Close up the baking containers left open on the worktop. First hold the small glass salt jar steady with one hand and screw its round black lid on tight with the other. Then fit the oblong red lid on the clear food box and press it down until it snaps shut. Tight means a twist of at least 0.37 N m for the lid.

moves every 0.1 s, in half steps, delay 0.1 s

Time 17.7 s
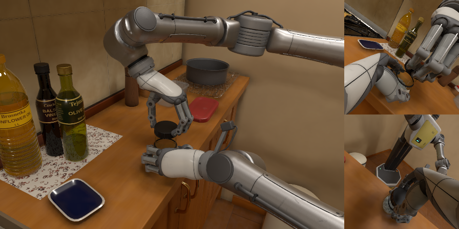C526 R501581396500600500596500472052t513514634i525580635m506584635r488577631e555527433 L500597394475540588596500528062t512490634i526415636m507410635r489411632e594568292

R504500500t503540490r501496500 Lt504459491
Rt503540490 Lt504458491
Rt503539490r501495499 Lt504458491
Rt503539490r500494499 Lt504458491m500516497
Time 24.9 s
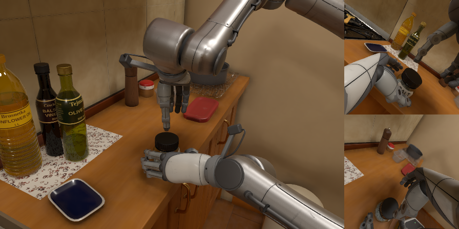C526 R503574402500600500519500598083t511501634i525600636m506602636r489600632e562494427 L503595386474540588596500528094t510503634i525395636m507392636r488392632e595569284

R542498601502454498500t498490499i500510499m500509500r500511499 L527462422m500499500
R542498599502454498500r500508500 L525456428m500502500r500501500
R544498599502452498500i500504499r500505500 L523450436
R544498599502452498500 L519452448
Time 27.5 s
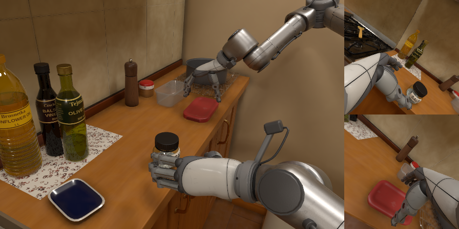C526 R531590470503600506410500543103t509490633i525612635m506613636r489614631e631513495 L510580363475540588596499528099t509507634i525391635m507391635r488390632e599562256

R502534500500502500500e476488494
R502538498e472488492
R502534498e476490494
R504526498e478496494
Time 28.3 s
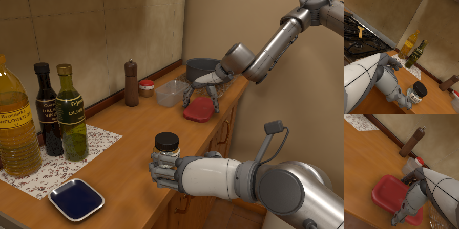C526 R531601470503600506410500543103t509490633i525612635m506613636r489614631e625511493 L510580363475540588596499528099t509507634i525391635m507391635r488390632e599562256

R504498500
Rt501505501i500495501m500498500r500498500
Rt501508501i500492501m500495500r500495500
R502500498r500495500
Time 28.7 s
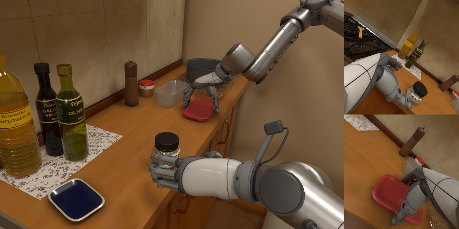C526 R531601470503600505410500543102t509493633i525610635m506612636r489612631e625511493 L510580363475540588596499528099t509507634i525391635m507391635r488390632e599562256

Rt501505500i500497500m500496500r500495500
Rt500499500i499501500m500496500r500495500
Rm500496499r500495500
Rm500495500r500499500
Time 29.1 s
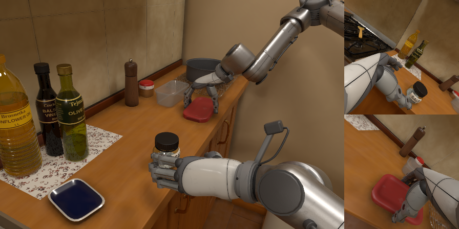C526 R531602470503600505410500543096t509494633i525607635m506607635r489606631e625511493 L510580363475540588596499528099t509507634i525391635m507391635r488390632e599562256

Rt501518502i500491501m500498500r500498500
Rt502534501i500482502m500496501r500497501
Rt503545498i499476501m500491500r500494501
R502494500t502542498m500489500r500493501
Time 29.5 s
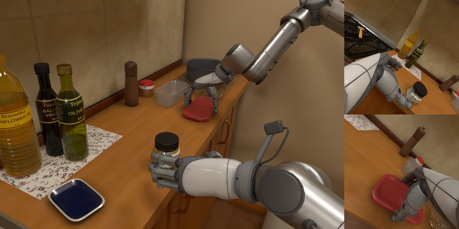C526 R531602470503600505410500543092t510497634i525605635m506606635r489606631e625511493 L510580363475540588596499528099t509507634i525391635m507391635r488390632e599562256

R502476500t502541497m500488500
R500454500500500502500t502540497
R500432502502502504500t502540497
R496420504502502504500t502540498
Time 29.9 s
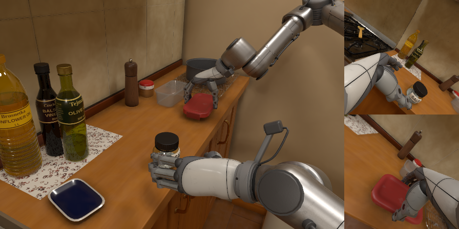C526 R531595471502600505410499544091t510498634i525605635m507606635r489606631e628510494 L510580363475540588596499528099t509507634i525391635m507391635r488390632e599562256

R480420518502502506500t502540498
R460430531502504506500t502539498i498476502m499487500r500496500
R443458543504504504500t501539497i498474501m500491500r500496500
R435482549504502504500t501538497i497472501r500498500
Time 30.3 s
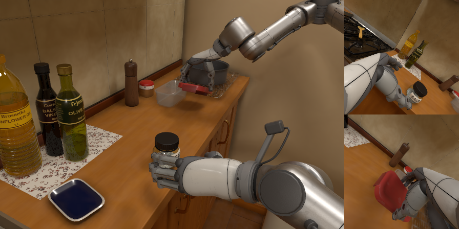C526 R524580476498600507411495546088t510500634i526607635m506603635r489598632e631510494 L510580363475540588596499528099t509507634i525391635m507391635r488390632e599562256

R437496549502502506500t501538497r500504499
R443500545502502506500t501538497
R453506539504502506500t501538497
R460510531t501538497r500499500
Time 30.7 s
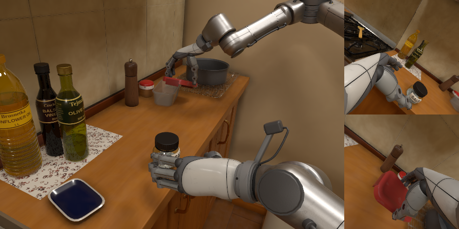C526 R511580486496600508412492547088t510501634i526607635m506603635r489601631e622509492 L510580363475540588596500528099t509507634i525391635m507391635r488390632e599562256

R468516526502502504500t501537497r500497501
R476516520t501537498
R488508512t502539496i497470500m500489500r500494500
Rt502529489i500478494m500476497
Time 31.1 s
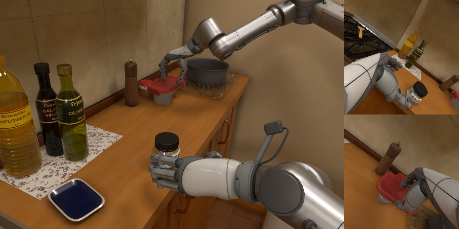C526 R504583492494599509413490548040t516532633i523581636m507596635r489598632e615510490 L510580363475540588596499528099t509507634i525391635m507391635r488390632e599562256

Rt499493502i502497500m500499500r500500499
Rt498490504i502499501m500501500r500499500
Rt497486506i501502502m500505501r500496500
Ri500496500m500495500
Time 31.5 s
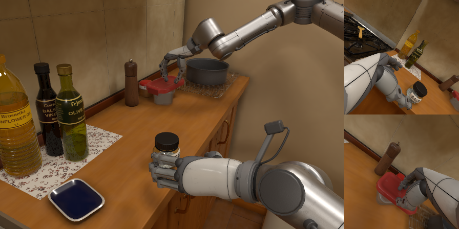C526 R504583492494599510413490548032t516533633i525573635m507590635r489595631e615510490 L510580363475540588596499528099t509507634i525391635m507391635r488390632e599562256

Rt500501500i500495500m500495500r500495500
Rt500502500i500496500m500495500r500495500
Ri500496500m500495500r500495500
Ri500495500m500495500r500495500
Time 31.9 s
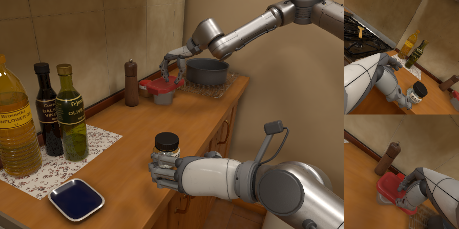C526 R503583492494599510413490548026t516534634i525568635m507584635r489588631e615510490 L510580363475540588596499528099t509507634i525391635m507391635r488390632e599562256

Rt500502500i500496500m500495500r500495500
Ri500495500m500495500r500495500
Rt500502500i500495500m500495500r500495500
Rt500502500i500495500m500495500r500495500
